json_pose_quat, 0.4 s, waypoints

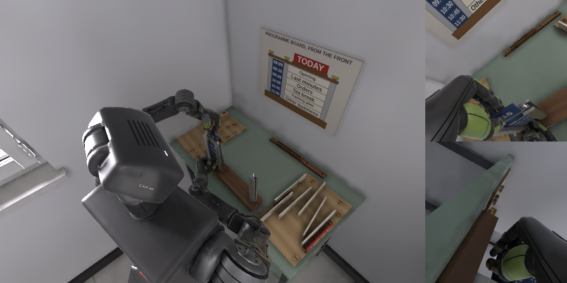R 432 214 58, 96 -14 -23, 14 99 0, 0, tips 15 38 125, 16 56 126, 6 44 74, -10 40 66, -22 39 60. L 440 208 256, -14 3 -99, -97 22 14, 2, tips 15 -38 124, 24 -54 126, 6 -55 125, -10 -42 56, -22 -42 51. Base. Camera -25 -291 939, 46 50 -73, 63 -76 -12
{"right": {"position": [0.432, 0.214, 0.058], "rotation": [0.618, 0.055, 0.783, -0.044], "gripper": 0.000, "thumb": [0.015, 0.038, 0.125], "index": [0.016, 0.056, 0.126], "middle": [0.006, 0.044, 0.074], "ring": [-0.010, 0.040, 0.066], "little": [-0.022, 0.039, 0.060]}, "left": {"position": [0.440, 0.208, 0.256], "rotation": [0.043, 0.622, -0.780, -0.055], "gripper": 0.002, "thumb": [0.015, -0.038, 0.124], "index": [0.024, -0.054, 0.126], "middle": [0.006, -0.055, 0.125], "ring": [-0.010, -0.042, 0.056], "little": [-0.022, -0.042, 0.051]}, "base": [0.000, 0.000, 0.000]}

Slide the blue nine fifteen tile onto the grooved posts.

{"right": {"position": [0.431, 0.213, 0.058], "gripper": 0.001, "middle": [0.007, 0.044, 0.075], "ring": [-0.010, 0.039, 0.066], "little": [-0.021, 0.039, 0.060]}, "left": {"position": [0.441, 0.208, 0.253], "rotation": [0.041, 0.627, -0.775, -0.067], "gripper": 0.000, "thumb": [0.016, -0.049, 0.121], "index": [0.023, -0.047, 0.123], "middle": [0.006, -0.051, 0.122], "ring": [-0.010, -0.043, 0.056], "little": [-0.021, -0.041, 0.051]}}
